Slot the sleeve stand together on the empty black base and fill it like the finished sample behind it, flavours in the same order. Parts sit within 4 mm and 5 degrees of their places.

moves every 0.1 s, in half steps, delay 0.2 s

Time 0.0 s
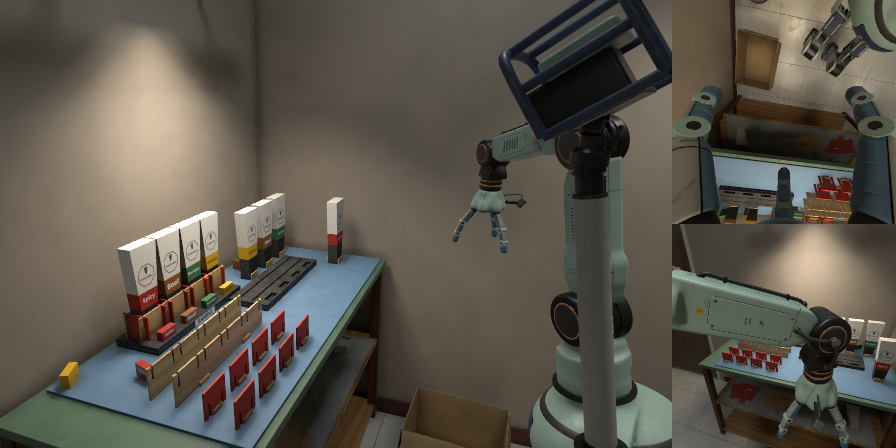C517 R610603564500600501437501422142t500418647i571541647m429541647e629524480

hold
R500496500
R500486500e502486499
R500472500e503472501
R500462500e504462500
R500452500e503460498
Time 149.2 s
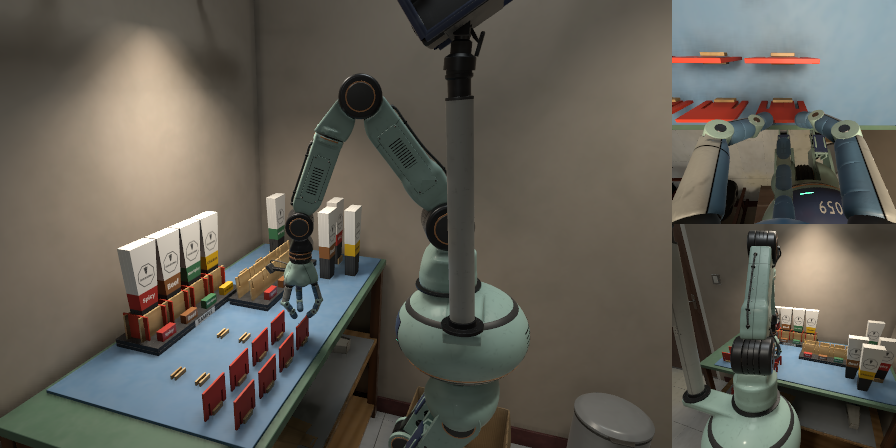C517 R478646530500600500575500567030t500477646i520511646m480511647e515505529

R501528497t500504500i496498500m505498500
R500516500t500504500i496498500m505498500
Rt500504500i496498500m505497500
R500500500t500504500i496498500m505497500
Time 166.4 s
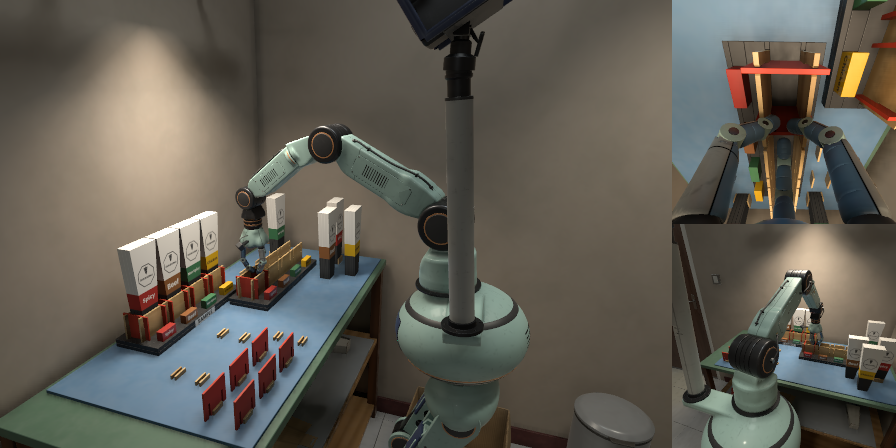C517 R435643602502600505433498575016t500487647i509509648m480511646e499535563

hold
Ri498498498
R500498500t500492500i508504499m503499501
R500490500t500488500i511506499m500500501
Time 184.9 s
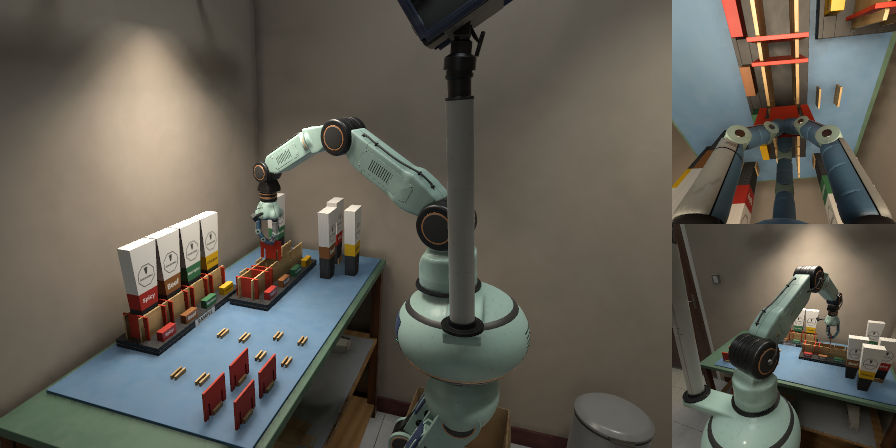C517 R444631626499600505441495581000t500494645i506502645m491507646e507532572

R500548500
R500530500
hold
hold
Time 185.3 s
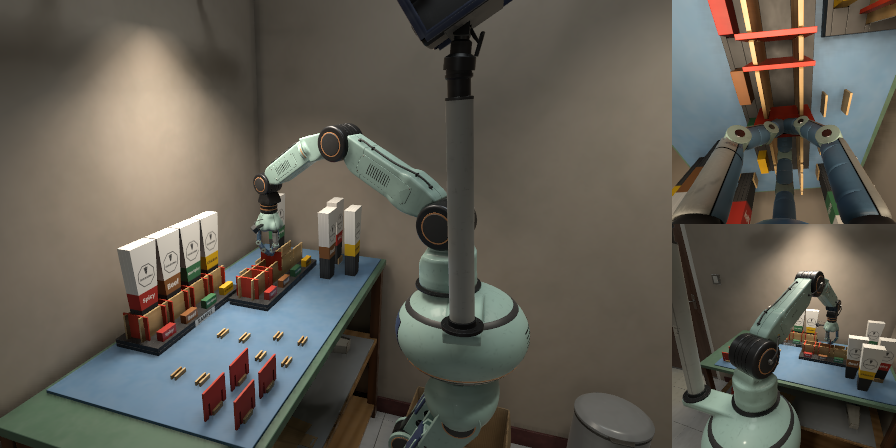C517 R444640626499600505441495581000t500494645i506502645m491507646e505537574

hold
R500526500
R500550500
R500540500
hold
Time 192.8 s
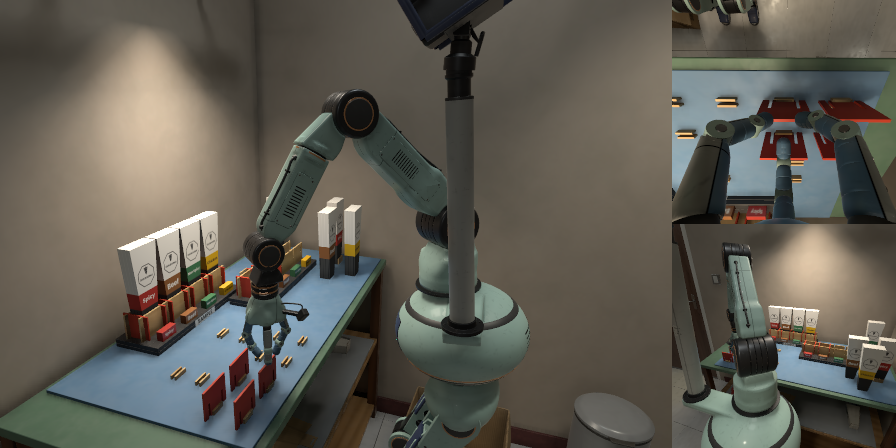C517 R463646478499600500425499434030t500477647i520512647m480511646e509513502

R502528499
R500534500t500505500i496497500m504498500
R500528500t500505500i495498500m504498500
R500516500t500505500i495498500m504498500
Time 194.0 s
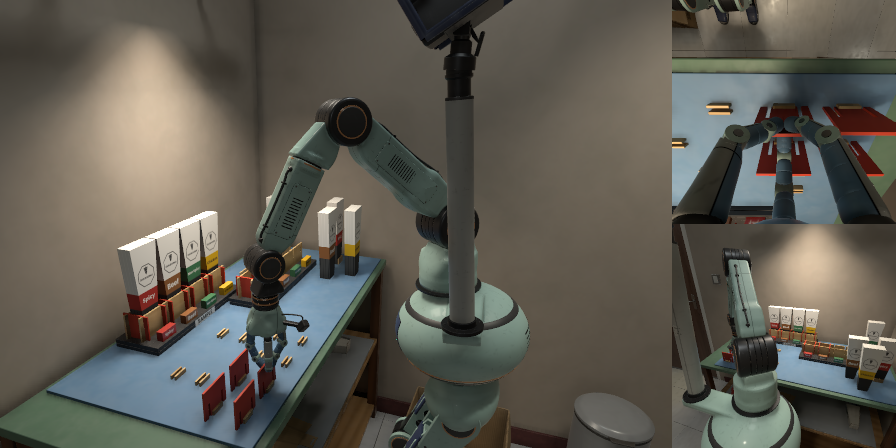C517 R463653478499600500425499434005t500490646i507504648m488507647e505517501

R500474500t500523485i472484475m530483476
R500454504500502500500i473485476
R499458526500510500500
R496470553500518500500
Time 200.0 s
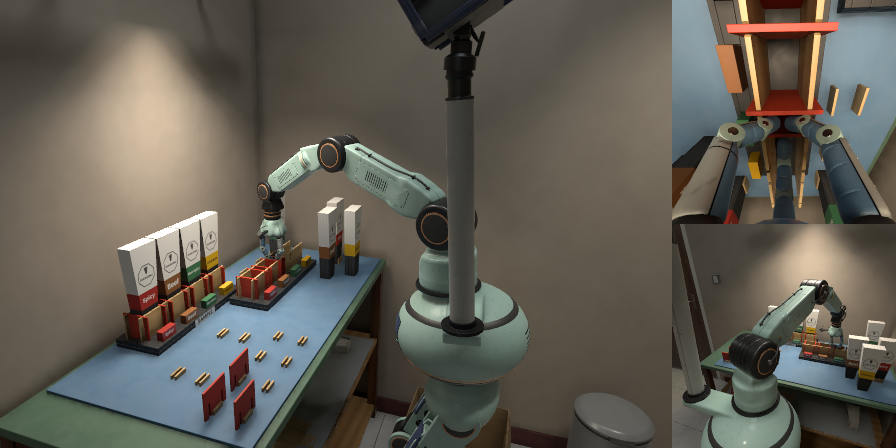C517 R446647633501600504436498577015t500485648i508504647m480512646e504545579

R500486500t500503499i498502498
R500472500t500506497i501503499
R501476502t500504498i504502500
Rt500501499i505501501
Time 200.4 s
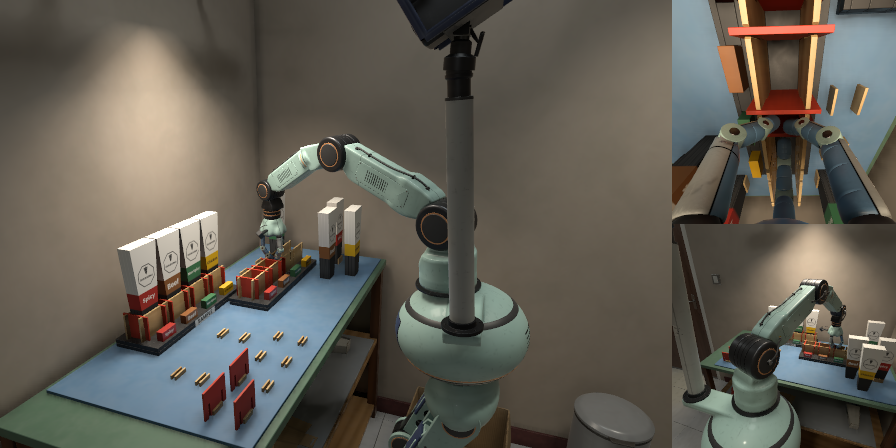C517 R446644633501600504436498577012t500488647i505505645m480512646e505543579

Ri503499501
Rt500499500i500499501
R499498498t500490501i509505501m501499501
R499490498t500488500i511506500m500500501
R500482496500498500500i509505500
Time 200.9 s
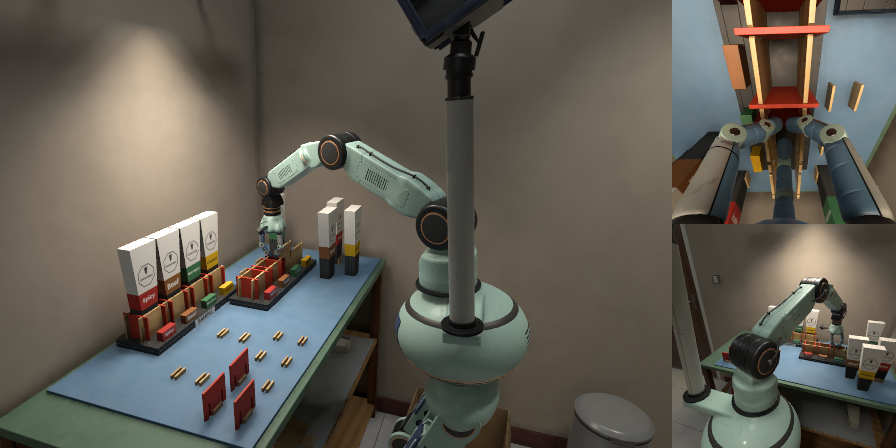C517 R447643633501600504436498577014t500488646i509506646m480512646e505543578

R501484481500486500500t500496500
R500490456499472498500
R501488424499464498500
R501488396499458498500
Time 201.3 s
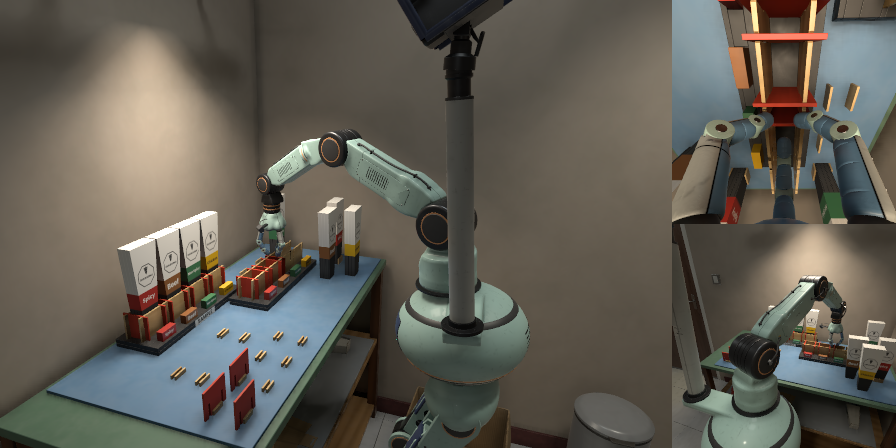C517 R446640630501600504431498572029t500477647i519511646m480512647e505538575

R501488380497456499500
R501492375497458499500
R500496374497460499500
R502496373497460499500
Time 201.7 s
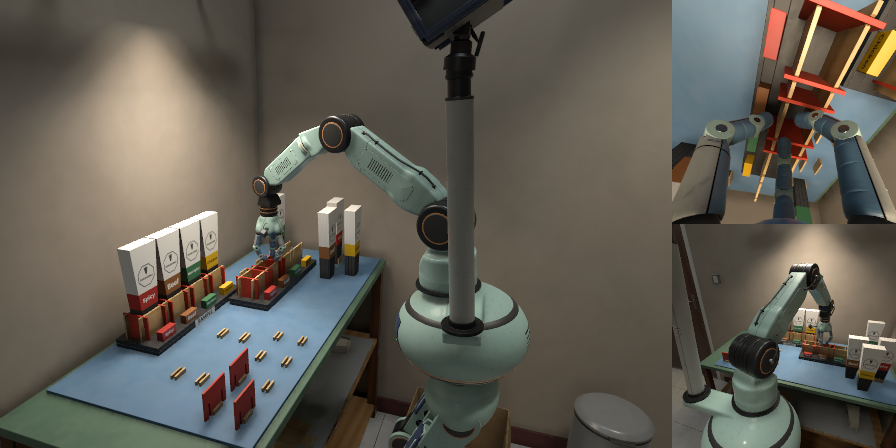C517 R446638607501600503412499548029t500477647i519511647m480512647e506525563

R501498375497462499500
R500500374497462499500
R500502374497462499500
R499502376497464499500
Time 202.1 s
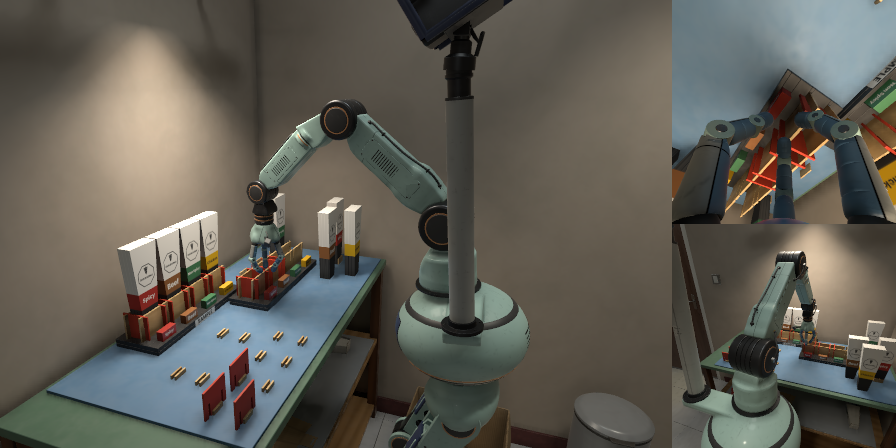C517 R446637580500600503402499520029t500477647i519511647m480512647e507517549

R501504375497466499500
R500506374497464499500
R499506376497464499500
R498508375497464499500
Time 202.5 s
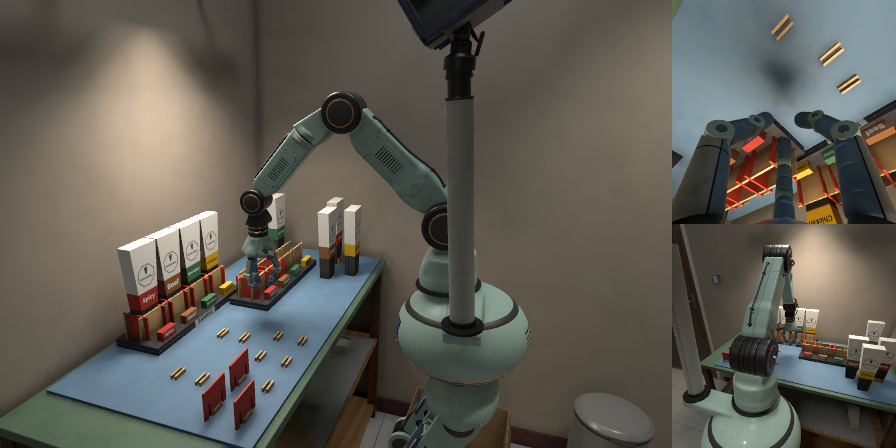C517 R446638552500600502400500493029t500477647i520511647m480512647e507513537

R500510374497466499500
R500510374497464499500
R499510376498464501500
R498510375498464501500
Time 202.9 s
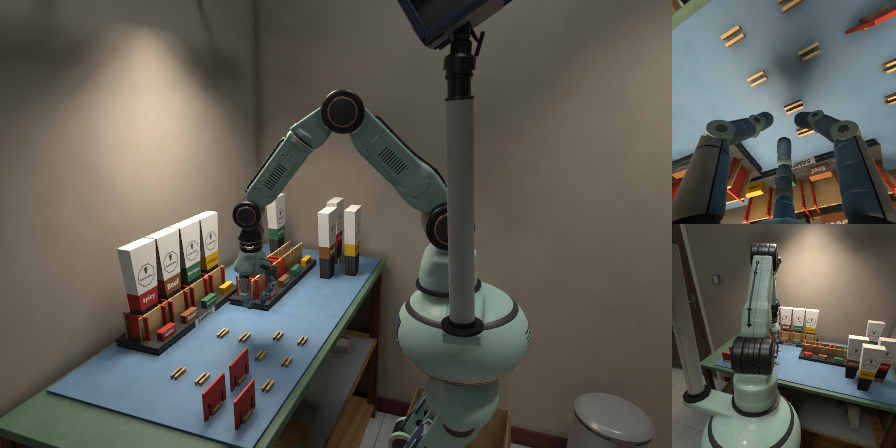C517 R446640525500600501406500467029t500477647i520511647m480512647e505513524

R497512377498464501500
R497514385497466499500
R498512402497474499500
R498510428498484501500
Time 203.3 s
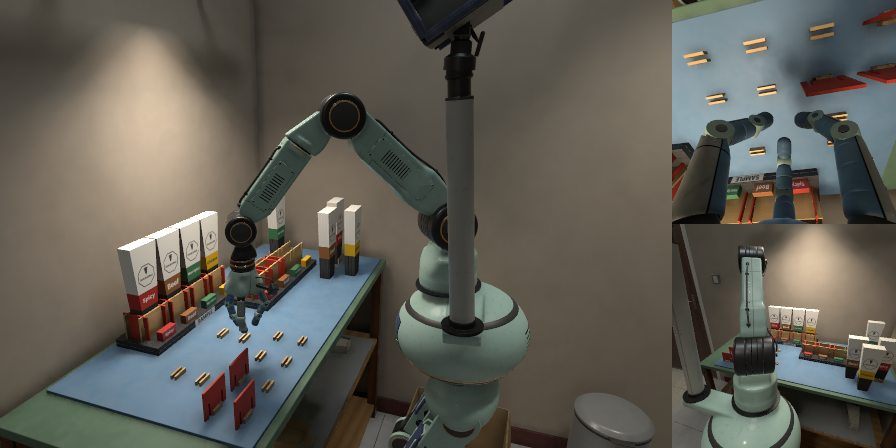C517 R445642498499600501418500442029t500477647i520511647m480512647e503516511

R498514460498492501500
R500520488
R500514500
hold
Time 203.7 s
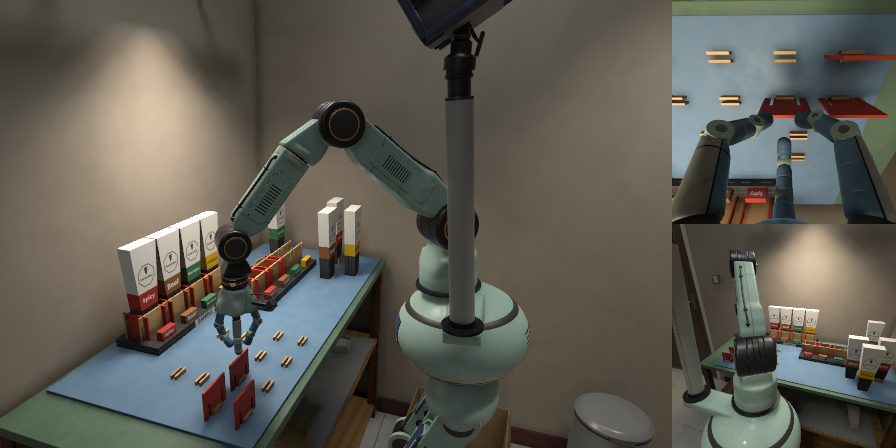C517 R445645484499600500425500434029t500477647i520511647m480512647e501520506

hold
R500514500t500505500i496498500m505497500
R500528500
R500532500t500505500i496498500m505497500
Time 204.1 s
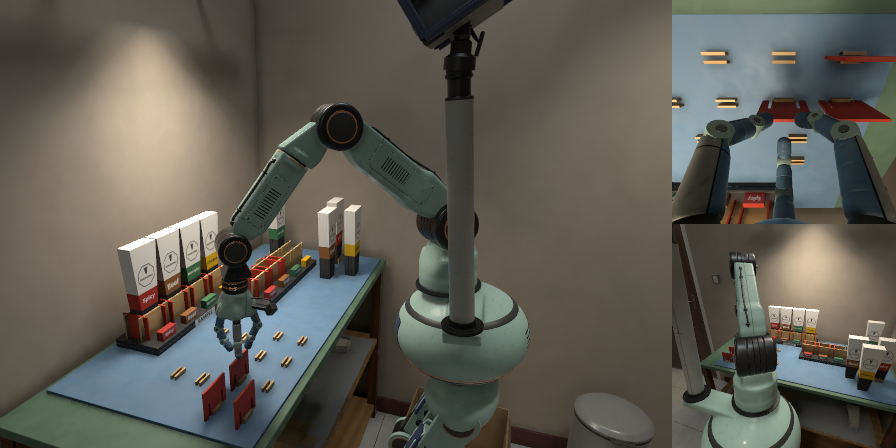C517 R445646484499600500425499434029t500477647i519511647m481512647e501520506

R500528500t500505500i496497500m505497500
R500516500t500505500i496497500m505497500
Rt500505500i496497500m505497500
R500500500t500505500i495498500m505496499
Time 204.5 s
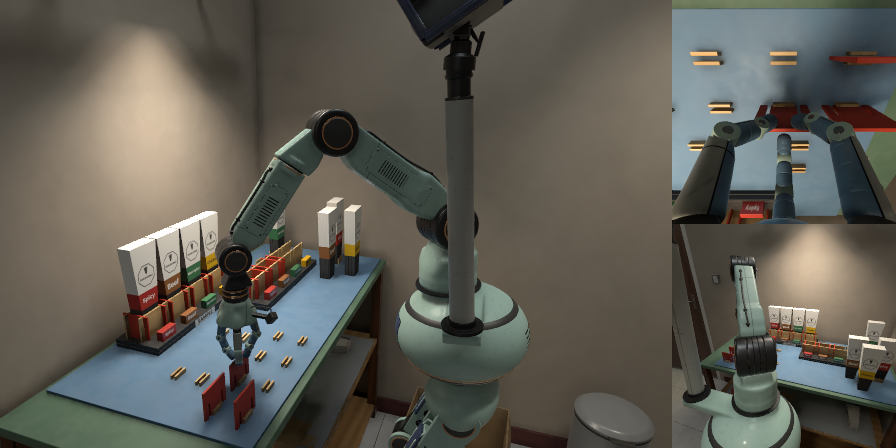C517 R445653484499600500425499434016t500484647i515508647m487508647e498524505

Rt500505500i495498500m506496499
Rt500500499i495497500m501499499
Rt500499499i494497499
Ri493497499
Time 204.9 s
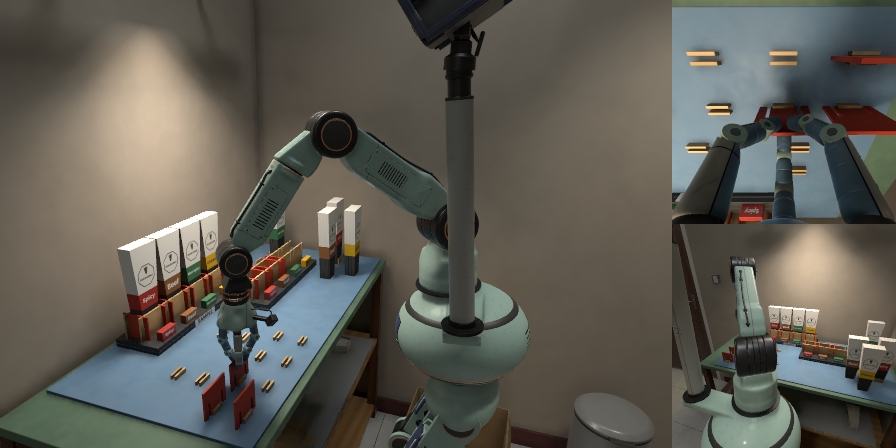C517 R445653484499600500425499434007t500489648i511506647m490506648e498524505

Rt500507497i493497496m510494495
R500496500t500516492i482491487m521488487
R500474500t500523487i474486477m530483477
R500452504t500522486i473486476m532482474
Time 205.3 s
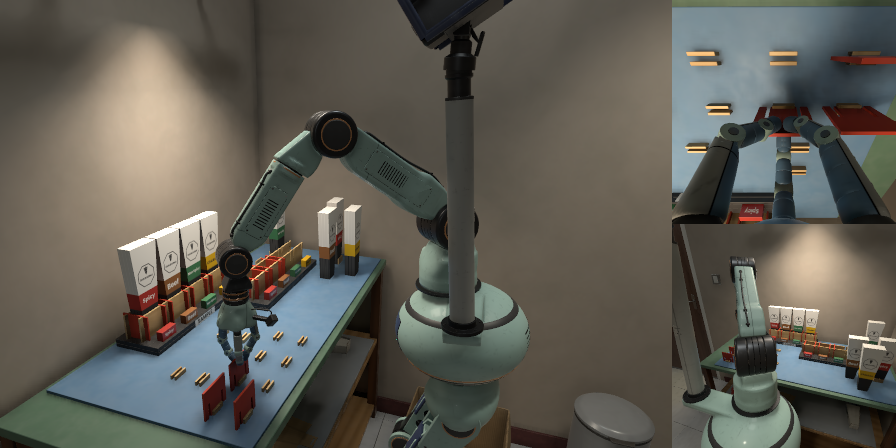C517 R445653484499600500425499434003t500490646i507502647m489505647e498524505

R502456524500512500500i474487477
R504470548500526500500m530482475
R502470581500534500500i473487477
R503466606499538498500
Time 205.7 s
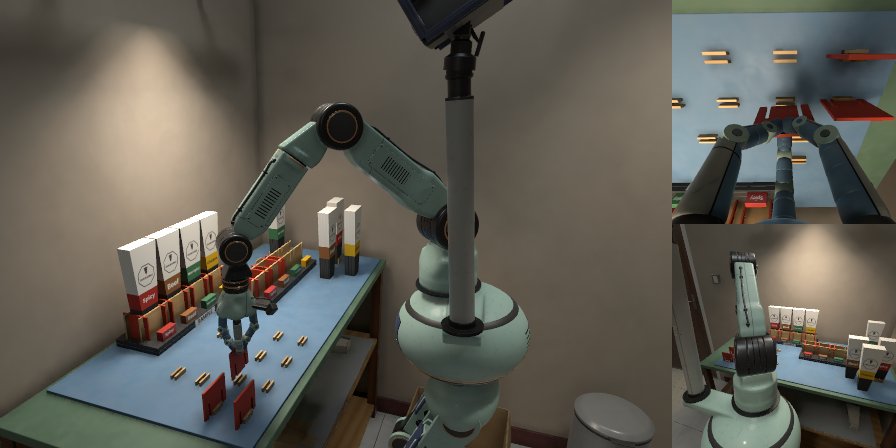C517 R445645488499600500421499439000t500493645i506501645m491506647e503518509

R506466621499538498500
R507466627502536499500
R506468628502534499500
R506470625502532499500
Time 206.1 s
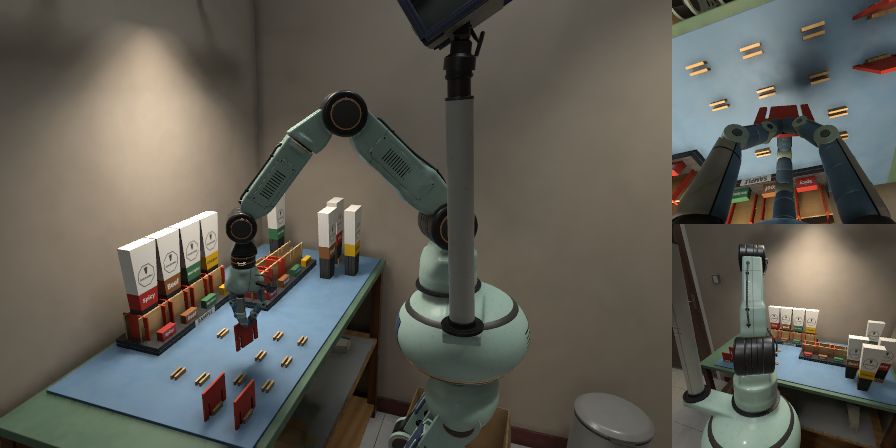C517 R446638511499600499407499463000t500493645i506501645m491506647e507511522

R506472628502532499500
R507474627500530500500
R506478628500530500500
R505478631503532501500
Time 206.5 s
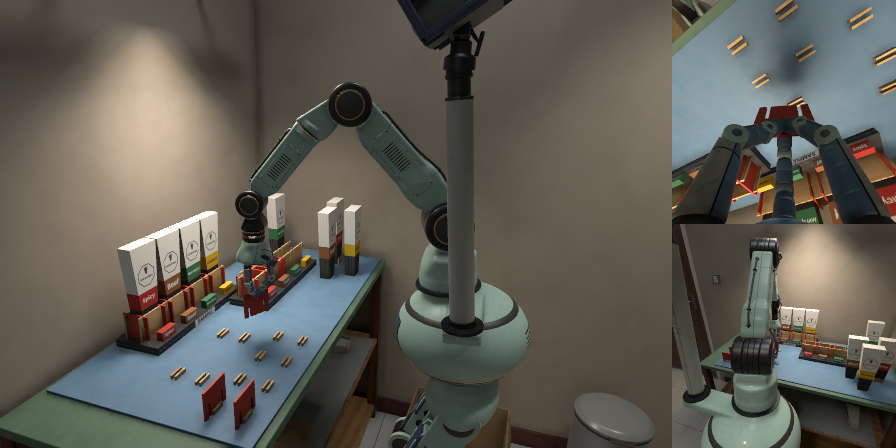C517 R448631539500600499401499486000t500493645i506501645m491506647e511508534

R507480630502532499500
R506482628502530499500
R504484629502530499500
R506486628502530499500
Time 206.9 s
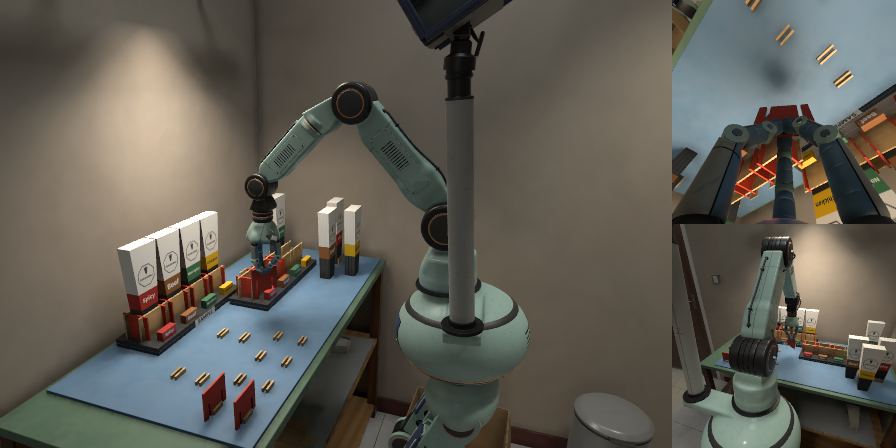C517 R449627567499600499400499510000t500493645i506501645m491506647e514509546

R506488632503530501500
R505490631503530501500
R504492629502530499500
R503494631502530499500
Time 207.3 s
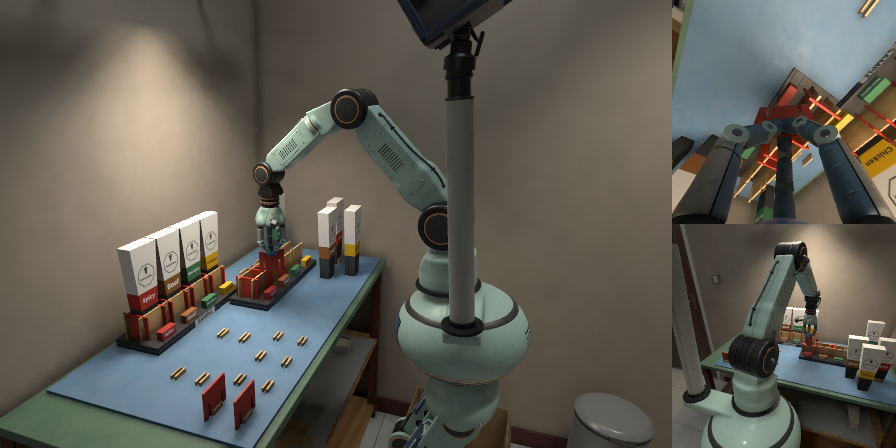C517 R451624595499600500405499532000t500493645i506501645m491506647e513515559

R502498630502530499500
R503500631501534502500
R502504630501534502500
R501506624503534501500
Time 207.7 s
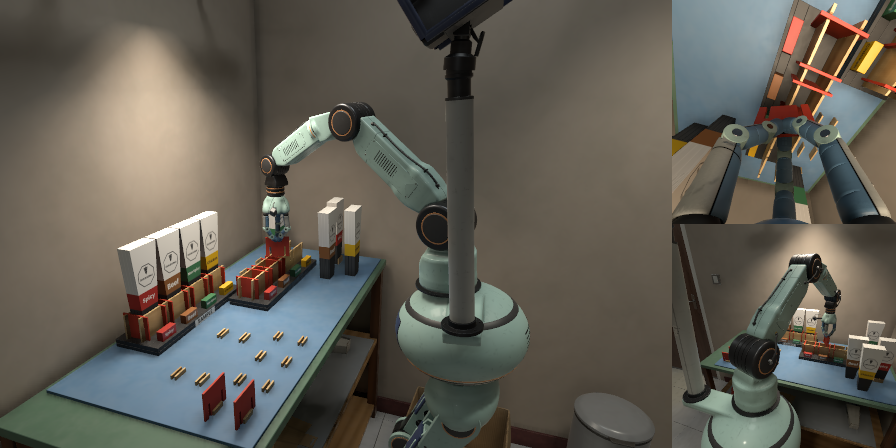C517 R452623624500600500415500553000t500493645i506501645m491506647e512527573

R501510598502534499500
R500510569502528499500
R499514535503516501500
R499518510
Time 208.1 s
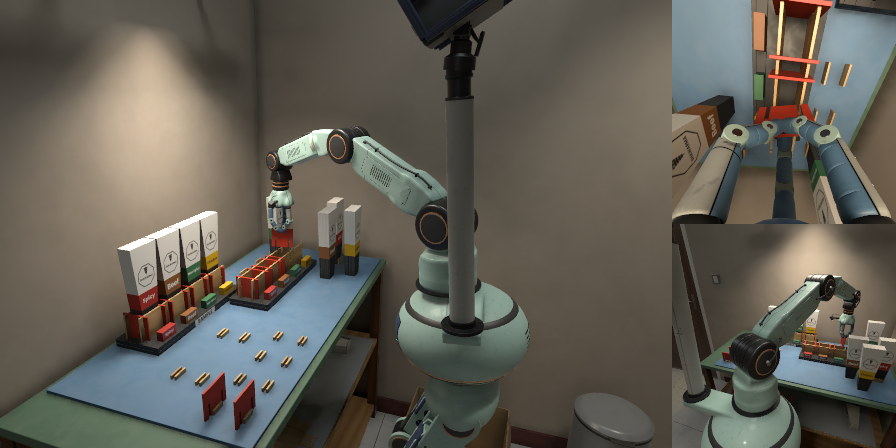C517 R453624647500600499431501572000t500493645i506501645m491506647e511545586

R498512501
hold
hold
hold
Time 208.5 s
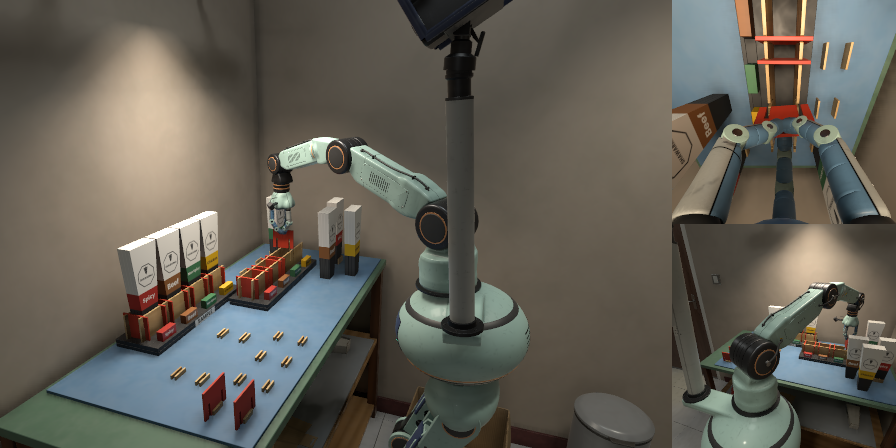C517 R452627650500600500434500575000t500493645i506501645m491506647e510547587

R501504497504510500500
R502508496509518500500
R502508496507512501500
R502510499
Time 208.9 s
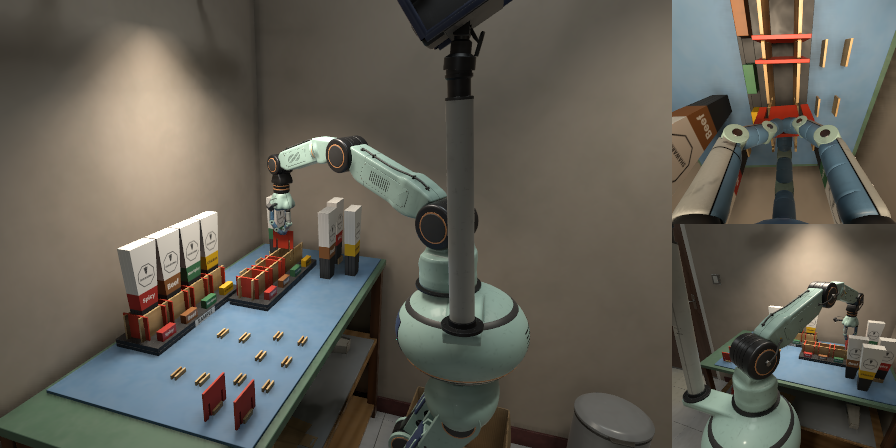C517 R453628650500600504439497580000t500493645i506501645m491506647e510545586

R500530500
R500548500
R500552500
R500546500
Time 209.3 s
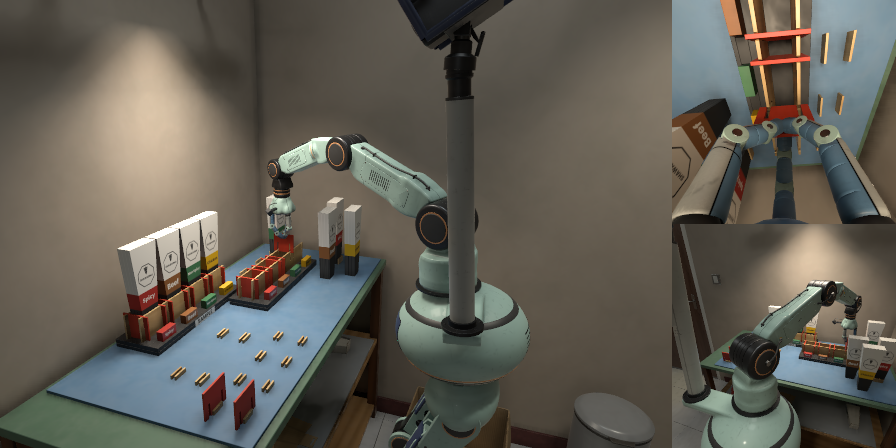C517 R453634650500600505441496580000t500493645i506501645m491506647e510546586

R500528500
hold
R500500500m530481475
hold
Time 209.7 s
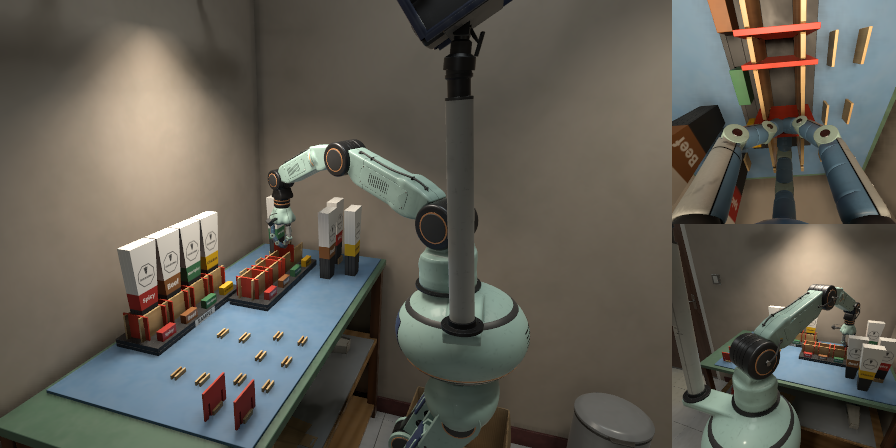C517 R453640650500600505441496580000t500493645i506501645m491506647e509549587

R500504500
R500528500
R497548499
R497538499
R498512501
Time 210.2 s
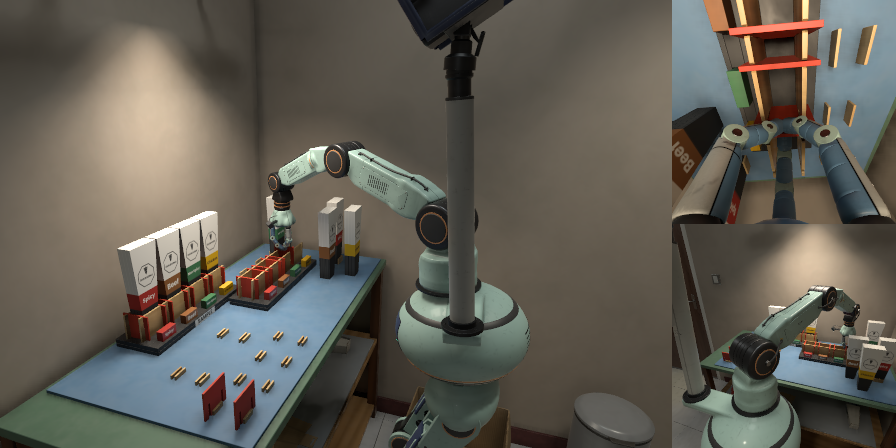C517 R453646650500600505441496580000t500493645i506501645m491506647e508552587

hold
hold
Rt500502499i492496495m514491490
Rt500494502i507504503m494504500
Ri510506504
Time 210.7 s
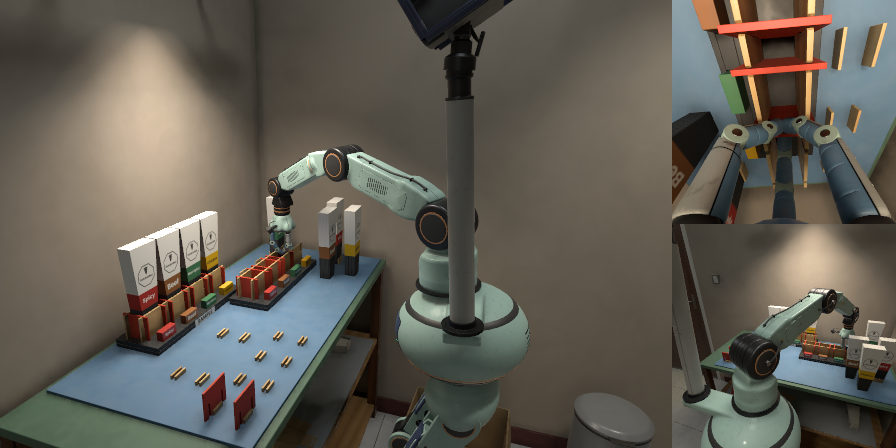C517 R452647650500600505441496580001t500492645i506501645m491506647e508553588

Ri511507504m494504500
Rt500497500i510507503m493504499
Rt500495501i508507503m494503500
Rt500493502i506506503m497501501
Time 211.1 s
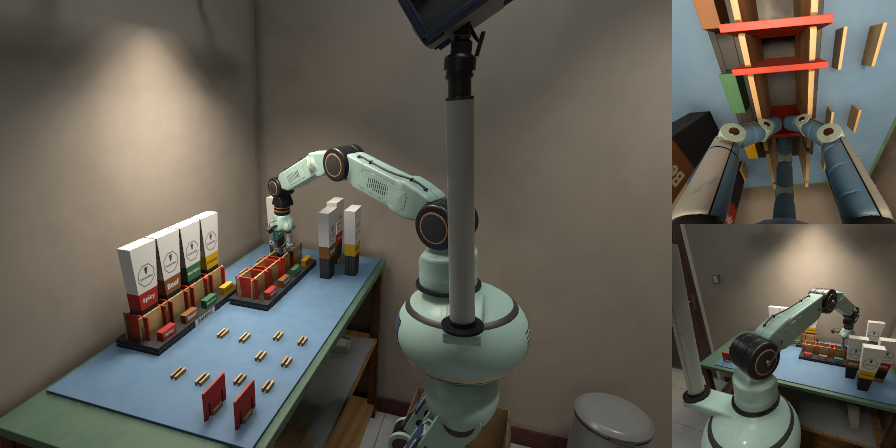C517 R453647650499600505441496580012t500488646i511503647m485510646e508553588

Rt500493502i502505502
Rt500492503i500504502
Rt500492503i497504501
Rt500493504i496503501
Rt500495503i495504500
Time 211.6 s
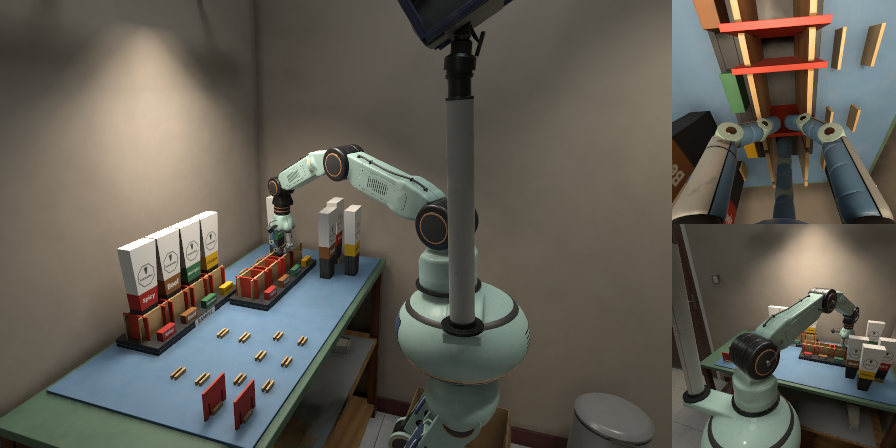C517 R452647650499600505440496580015t500486646i511503647m481511647e508553588

R500502500t500497502
R500488500t500500501i499504499
R501472502t500503499i501504499
R501476502t500505498i503502499
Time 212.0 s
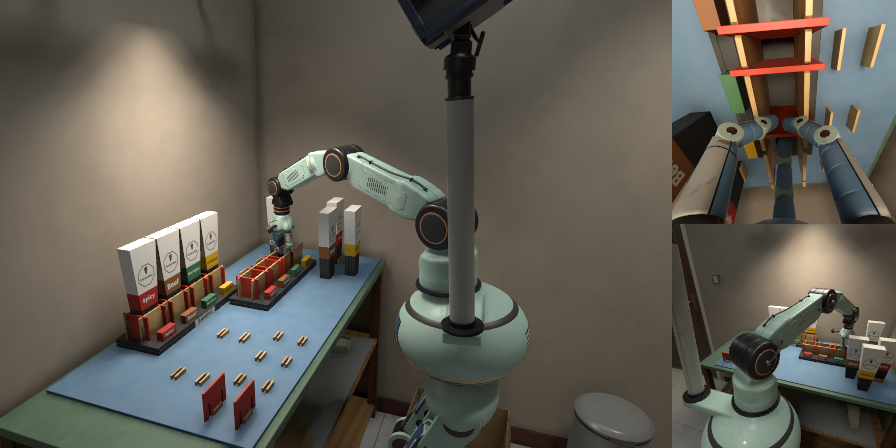C517 R452647650500600505440496580014t500484648i507503647m482511647e508552587

Rt500503498i503500498
Rt500500499i502498499
R500498500i500499501
Rt500492500i508506501m501499499
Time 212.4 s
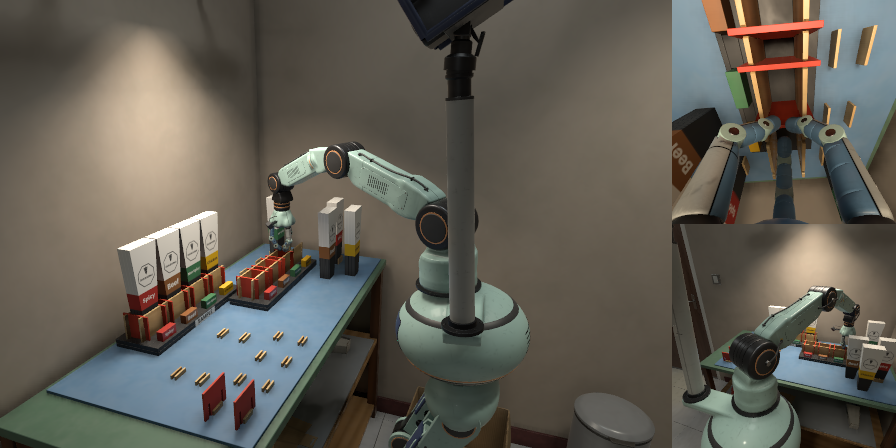C517 R453643650500600505441496580014t500487647i510505645m482511647e509551587

R500490500t500490500i510507501m499500500
R500484496500498500500m498500500
R499484478499488498500
R498490453499476498500t500499500
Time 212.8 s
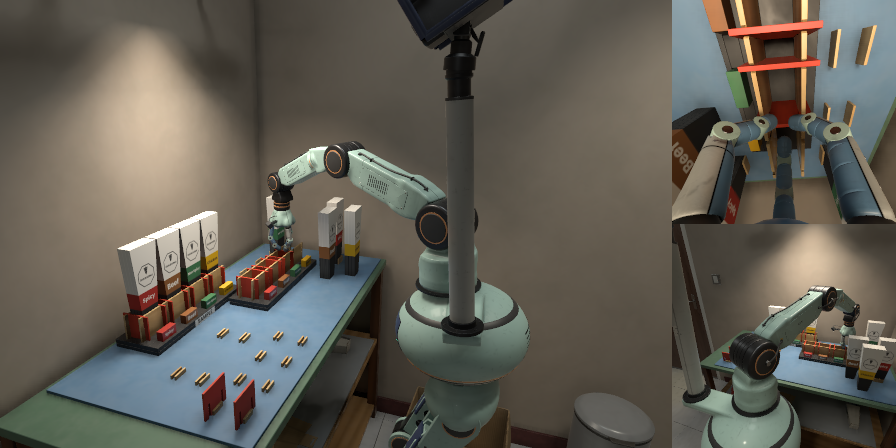C517 R453641650500600505440496580025t500479647i517509646m482511647e509549587

R495490422499466498500
R495488397499462498500
R491490383499462498500
R492492376497462499500
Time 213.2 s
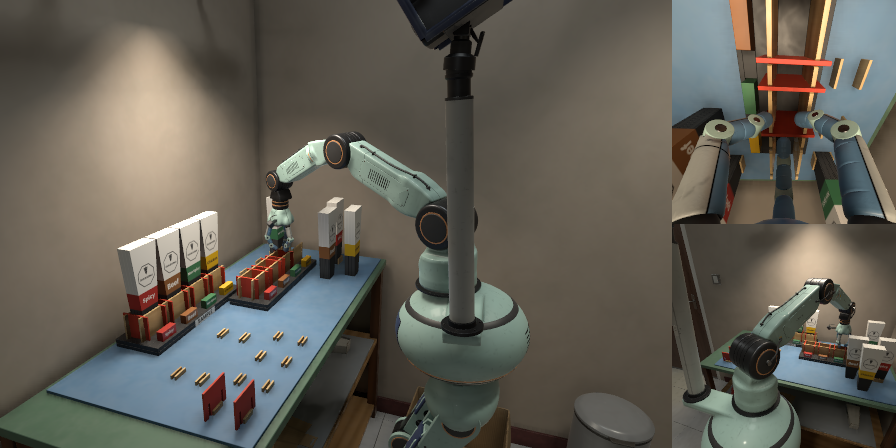C517 R452639638500600505426497567030t500477647i520511647m480511647e508537578

R493494373497464499500
R490494372499466498500
R491496374498468497500
R490496372496468498500
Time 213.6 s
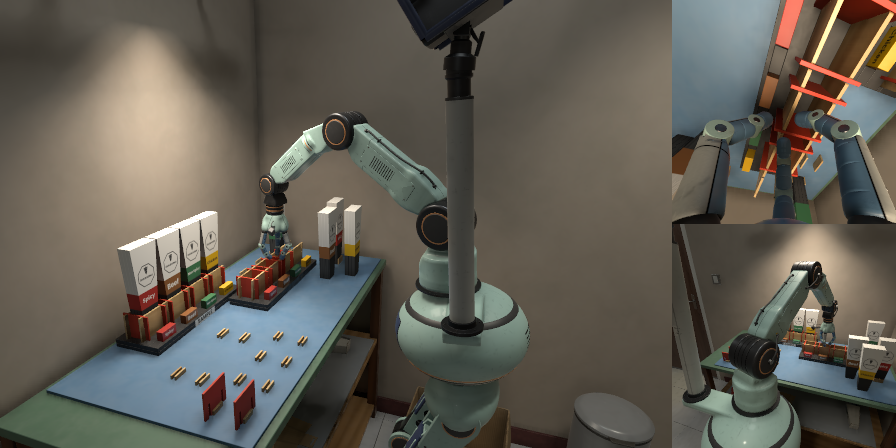C517 R450637611499600504410497544030t500477647i520511647m480511647e508524564

R491498374497468499500
R490500372497468499500
R491500374497468499500
R489502375497470499500
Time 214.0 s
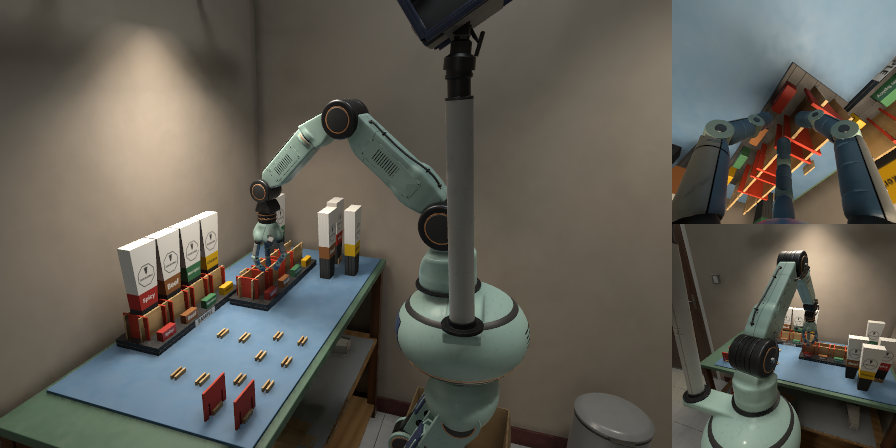C517 R447637583499600503402499521030t500477647i520511647m480511647e507517551

R489502375497470499500
R489504375497470499500
R490504372497470499500
R490504372497470499500
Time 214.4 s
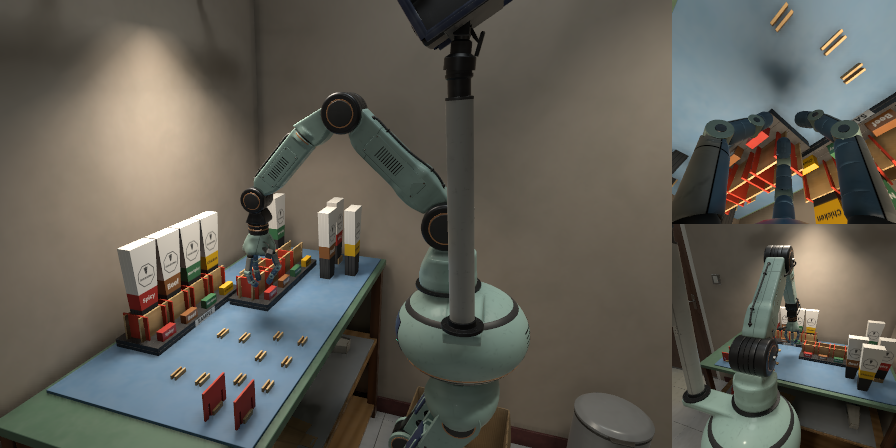C517 R445637555499600502400499498030t500477647i520511647m480511647e506514538

R488506373497470499500
R488506373497470499500
R487506376498472501500
R487508376498472501500
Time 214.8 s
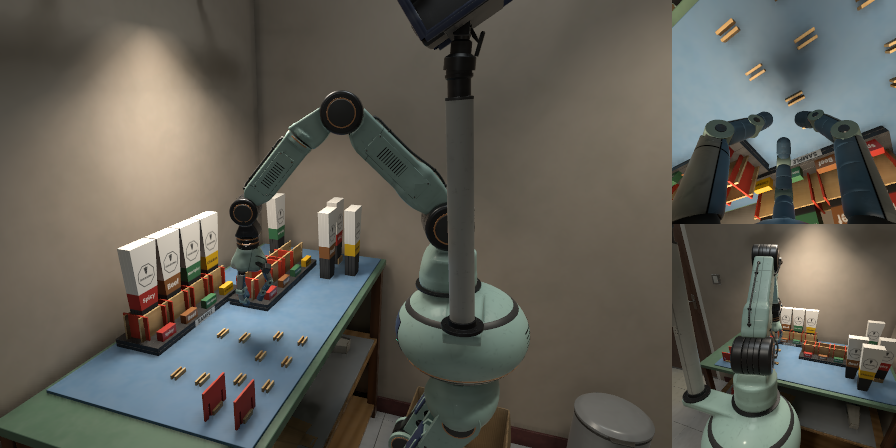C517 R442638527500600502403500476030t500477647i520511647m480511647e504514525

R490510372497470499500
R489508375497472499500
R487508376498472501500
R488510378498472501500
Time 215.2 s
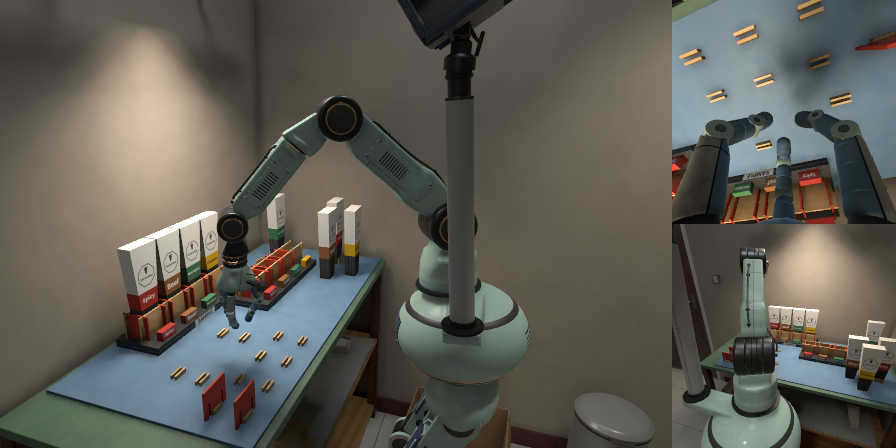C517 R440640500500600501411500455030t500477647i520511647m480511647e502518512

R489512375498474501500
R489512380497476499500
R491510399497484499500
R494510428498494501500
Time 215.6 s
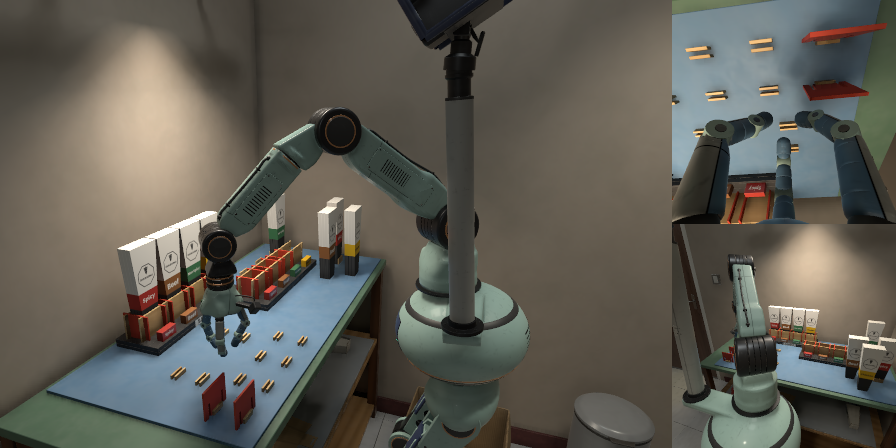C517 R437642473499600500421500438030t500477647i520511647m480511647e499525498

R496514461
R498518488
R500514500
hold
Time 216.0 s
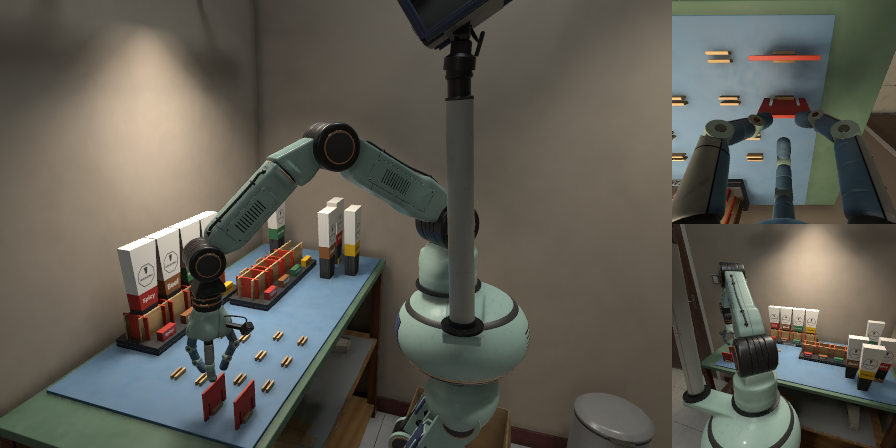C517 R436645459499600500425499434030t500477647i520511647m480511647e498530493

hold
hold
R501514502500498500500t500505500i495498500m505497500
R503528501
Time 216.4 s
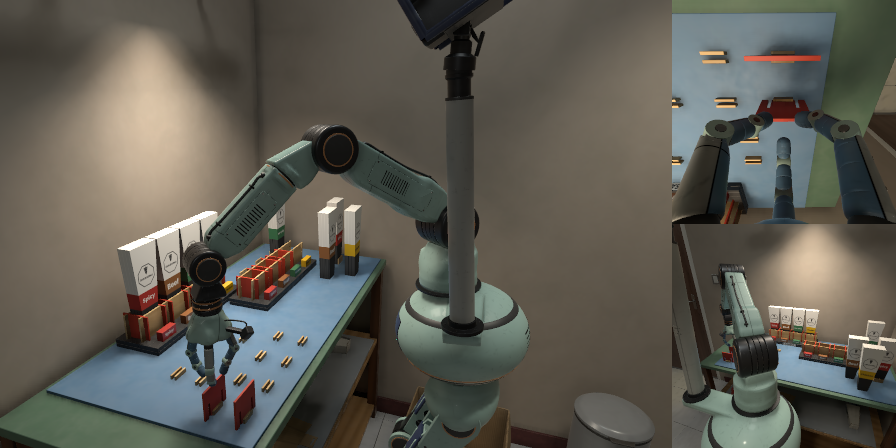C517 R436646459499600500425499434030t500477647i520511647m480511647e498530493

R502532499t500505500i495498500m506497500
R502528499t500505500i495497500m506497500
R500518500t500505500i495497500m506497500
Rt500505500i495497500m506497500
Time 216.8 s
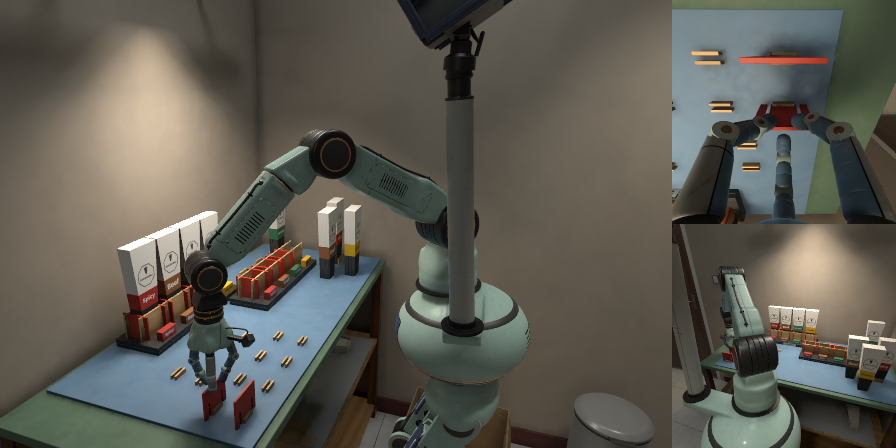C517 R437652459499600500425499434018t500483647i515509647m486508647e496534492

Rt500505500i495497499m506497499
Rt500505500i495497499m502499499
Rt500505497i493496496m508495495
Rt500513492i483491488m520488486
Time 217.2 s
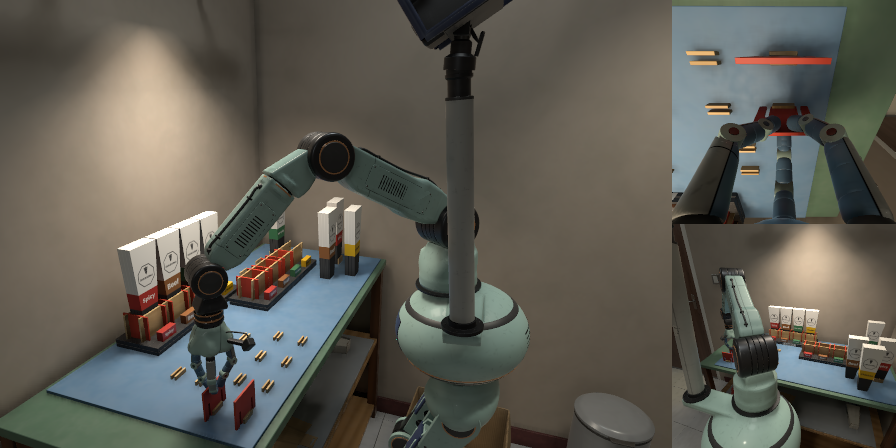C517 R437653459499600500425499434008t500488647i510505647m490506648e496534492

Rt500519487i475487480m530482476
Rt500520487i475490481m531481474
R501494502i477491483
R501472502i477492484m530481474
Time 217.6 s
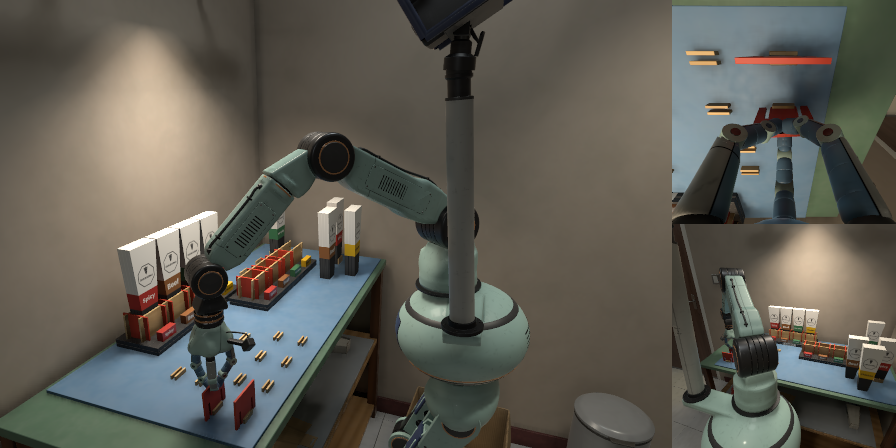C517 R437653459499600500425499434001t500492645i506501643m491506646e496534492

R500452504500502500500i477493484m529481475
R504456528500504500500
R507470558500510500500i476489481m529480475
R510476591500518500500
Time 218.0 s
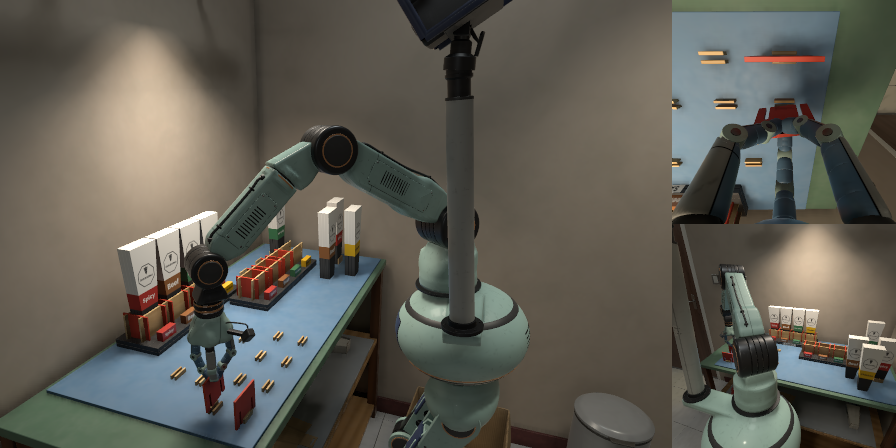C517 R437646462499600500424499435000t500492645i506500643m492506646e498529494

R511474613499524498500
R514472626501528497500m528481475
R515474625502530499500i475490481
R516474626502530499500
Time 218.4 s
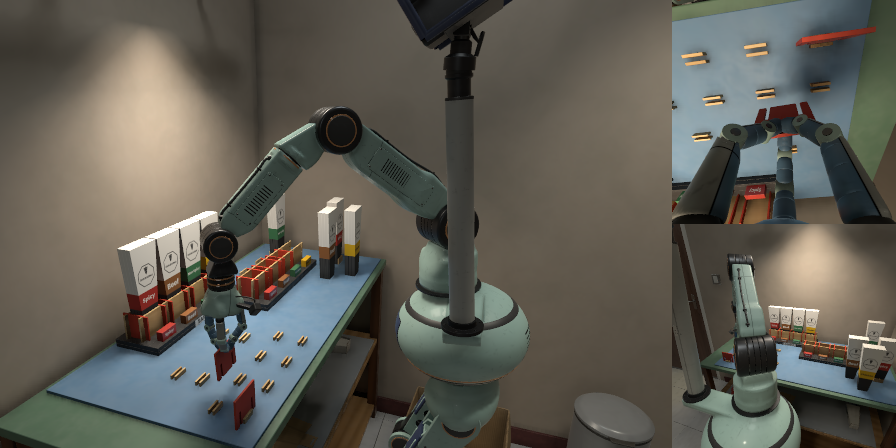C517 R439640485499600499414499448000t500492645i507500643m492506646e501519507

R516474629502528499500
R515476627502528499500
R515478627500528500500
R515480627500528500500
